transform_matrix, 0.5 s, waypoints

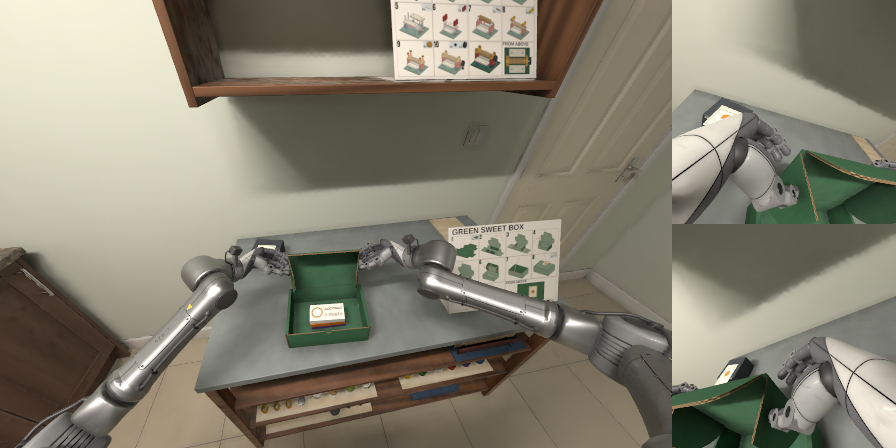R 653 -101 197, -2 86 -52, 98 -8 -16, 44, tips 14 21 134, 25 81 135, 6 81 135, -12 82 131. L 637 141 196, 10 -85 -51, -96 -21 16, 43, tips 14 -21 134, 25 -81 136, 6 -81 135, -11 -82 131. Base. Camera 142 -3 715, 81 -2 -59, -3 -100 0
right matrix: 0.180 0.983 -0.020 0.653 0.510 -0.076 0.857 -0.101 0.841 -0.165 -0.515 0.197; gripper: 0.044; thumb: 0.014 0.021 0.134; index: 0.025 0.081 0.135; middle: 0.006 0.081 0.135; ring: -0.012 0.082 0.131
left matrix: 0.248 -0.964 0.097 0.637 -0.480 -0.209 -0.852 0.141 0.842 0.165 -0.514 0.196; gripper: 0.043; thumb: 0.014 -0.021 0.134; index: 0.025 -0.081 0.136; middle: 0.006 -0.081 0.135; ring: -0.011 -0.082 0.131
base: 0.000 0.000 0.000

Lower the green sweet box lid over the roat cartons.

right matrix: 0.086 0.996 0.034 0.629 0.500 -0.072 0.863 -0.074 0.862 -0.057 -0.504 0.188; gripper: 0.041; thumb: 0.014 0.019 0.135; index: 0.025 0.079 0.136; middle: 0.006 0.079 0.135; ring: -0.012 0.080 0.131
left matrix: 0.161 -0.976 0.148 0.618 -0.486 -0.209 -0.849 0.111 0.859 0.064 -0.508 0.186; gripper: 0.041; thumb: 0.014 -0.020 0.135; index: 0.025 -0.079 0.136; middle: 0.006 -0.079 0.135; ring: -0.011 -0.079 0.131
